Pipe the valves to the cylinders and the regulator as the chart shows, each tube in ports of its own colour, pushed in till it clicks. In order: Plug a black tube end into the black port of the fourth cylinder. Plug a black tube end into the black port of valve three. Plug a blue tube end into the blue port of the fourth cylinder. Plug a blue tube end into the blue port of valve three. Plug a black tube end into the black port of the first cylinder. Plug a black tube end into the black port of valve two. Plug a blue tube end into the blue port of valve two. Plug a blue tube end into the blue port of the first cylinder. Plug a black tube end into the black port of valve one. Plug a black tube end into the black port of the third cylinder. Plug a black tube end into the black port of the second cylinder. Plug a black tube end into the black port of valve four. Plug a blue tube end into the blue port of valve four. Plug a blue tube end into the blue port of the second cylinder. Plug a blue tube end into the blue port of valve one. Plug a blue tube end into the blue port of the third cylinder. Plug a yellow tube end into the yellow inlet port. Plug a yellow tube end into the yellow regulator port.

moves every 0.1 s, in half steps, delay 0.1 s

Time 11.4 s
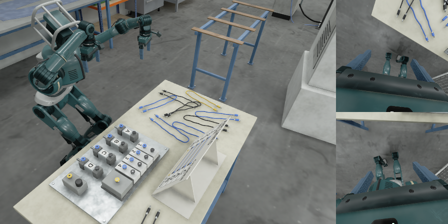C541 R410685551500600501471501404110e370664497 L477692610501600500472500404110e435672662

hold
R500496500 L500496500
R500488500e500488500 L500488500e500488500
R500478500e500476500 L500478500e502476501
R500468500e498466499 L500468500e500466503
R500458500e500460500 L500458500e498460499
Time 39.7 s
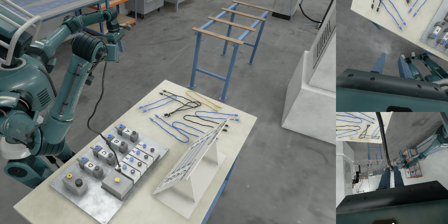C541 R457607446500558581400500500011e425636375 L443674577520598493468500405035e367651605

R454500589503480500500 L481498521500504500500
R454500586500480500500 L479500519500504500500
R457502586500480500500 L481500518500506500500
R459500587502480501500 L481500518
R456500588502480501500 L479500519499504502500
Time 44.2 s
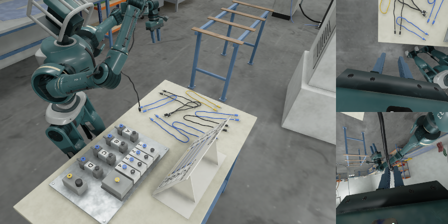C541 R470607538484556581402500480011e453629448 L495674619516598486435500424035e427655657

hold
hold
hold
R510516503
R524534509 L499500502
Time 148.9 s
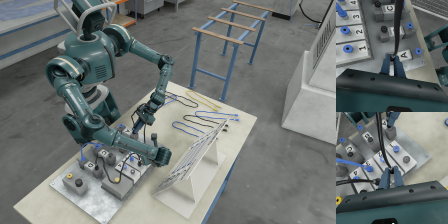C541 R490737441465573559586501551012e439674425 L473737482449579466445500583011e510686575

hold
hold
R502496497 L503496502
R506486489 L511486506
R509464482498502499500 L518464512502500497500e511472509
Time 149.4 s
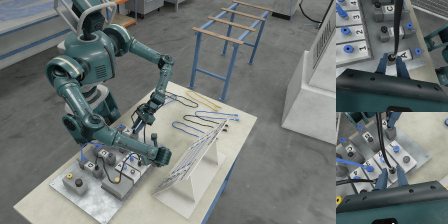C541 R490736441465573559586501551024e440674425 L473736483449579466445500583024e511686576

R513436477498508499500e498464493 L525436517506496492500e517448511
R509406482497516498500e479448478 L523406516512492484500e519422502
R501380493496526499500e450438463 L517382511517488475500e514396486
R493366502496534499500 L511368506522486469500
R489364507498536499500 L507368503526484467500e489372456
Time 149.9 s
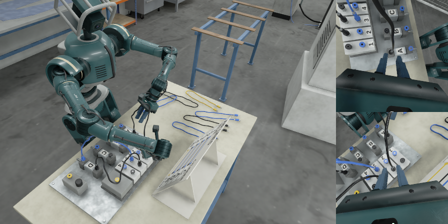C541 R492713437475575561593501537024e431660419 L479713486463588471439501579024e514663574

R491370508498534499500 L507372503527484470500e476374453
R493374509497532500500 L507376503527486473500e465386454
R493388509497528500500 L506392505524488476500e461406459
R493418505497522500500 L503420502518490481500
R498450503500514500500 L504450501512494489500
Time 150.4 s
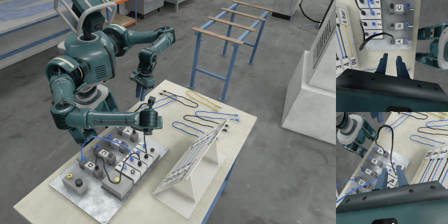C541 R490680439494578563600500509024e419648414 L480681487490599490429500570024e506635564

L503480500
R500498500
L500502500500500500500
R500500500
R500500500500500500504 L510502503501506498504
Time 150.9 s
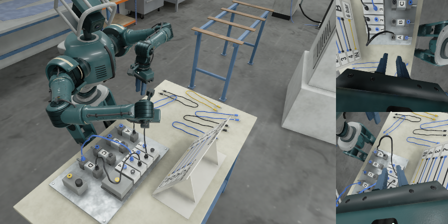C541 R490676439497578563600500505024e419648414 L480676487493600493428500569024e505633562

L530502511504516495500
L555500521506530492500
L582500529510546487500
L601502537511558483500e512502527
L613502541509564479500e514500537
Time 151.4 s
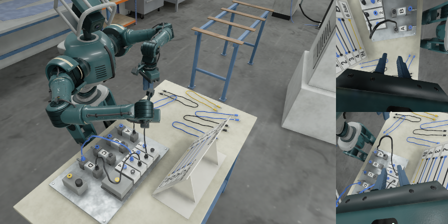C541 R490676439497578563600500505028e419648414 L494676492500600500449500586028e507635566

L616500544505566478500e516502544
L614504543505566478500e516506551
Re502492501 L608516535502560476500
L601536524498552473500
L595560512497542472500
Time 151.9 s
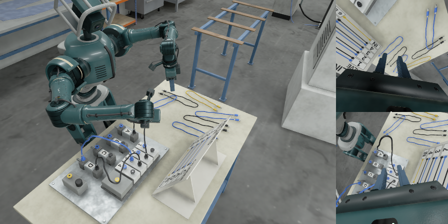C541 R490676439497578563600500505028e418647415 L525679503521598498504501600028e512638579

L590584503495534471500
L585594496492530471500
L579592494491526473500
L577592493490526471500e510548526
L580596492487526472500
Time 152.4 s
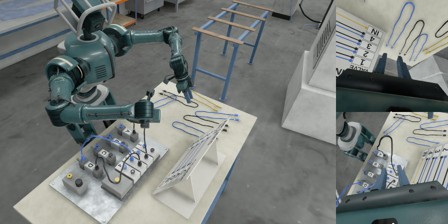C541 R490676439497578563600500505028e418647414 L548701503543589484534500594028e516651587

L580596492486526473500
L577592493484526475500
L577592493484526475500
L576594491483526476500
L569594491485522480500
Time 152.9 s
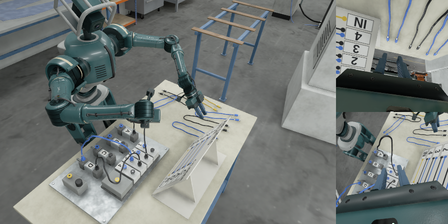C541 R490676439497578563600500505028e418646414 L570726502557573462556500583028e516668591

L554586490487516484500
L536568487491510493500
L519550489494504498500
R500500500 L507528491
L502512497
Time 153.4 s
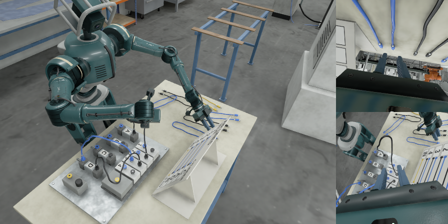C541 R490676439497578563600500505028e418646414 L581745500558565451565500576028e514680586

hold
hold
hold
Re502510501 L509504492501500498500
L520510485501502498500
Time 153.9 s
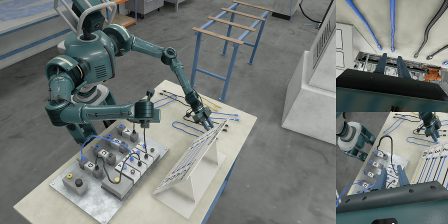C541 R490676439497578563600500505028e419647415 L582746499559564451564500577028e514681585

L526518480
L527522478500504500500
L517528485
L509524495
L503520500
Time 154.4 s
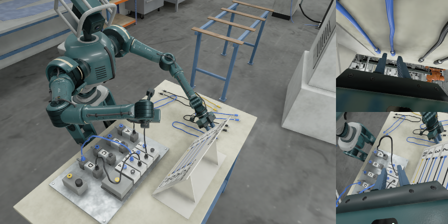C541 R490676439497578563600500505028e419648415 L587752495557564449566500575028e511685574

L500514500
hold
hold
hold
L502502501500500500472
hold
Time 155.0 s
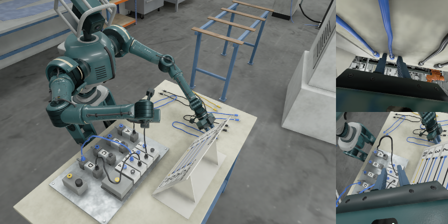C541 R490676439497578563600500505028e419648415 L587753495558564449566500575028e511686573

hold
hold
hold
hold
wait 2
R500500500500500500507 L498488499
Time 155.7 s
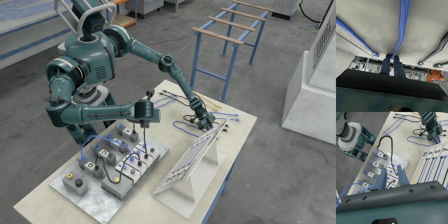C541 R490676439497578563600500505028e419648415 L587753495558564449566500575011e511686573

R502502501 L496472499
R508504506 L487452510502492501500
R516510512 L468440521502486501500
R525516520502502501500 L449434538503476502500
R534522525 L432436550502468504500
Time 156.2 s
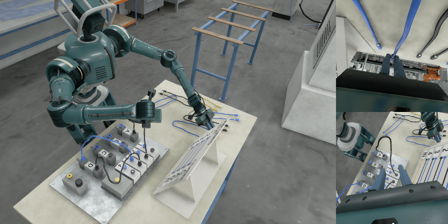C541 R492678441497578563600500505035e421648415 L582743498561565454561499580011e515678586

R539526528501504498500 L422438556502464504500
R539528531 L421440557502462504500
R538524530502504501500e530502514 L425444555503464505500
R537524527 L428446552503464505500
R537524527501502498500 L430444549503466505500
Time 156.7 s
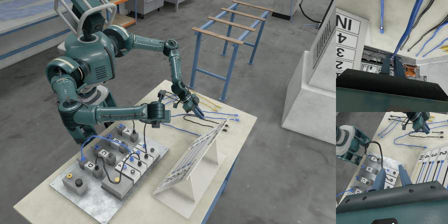C541 R502684449498577564600501501035e430650419 L562727512569568476532500595011e516670598

R539526528501504498500 L434440547502468504500
R538526530 L434438547502468504500
R538524530501504498500 L437436547503468505500
R539524531 L435436546503470505500
R539528531502504501500e535508523 L438436543502472504500e497466498
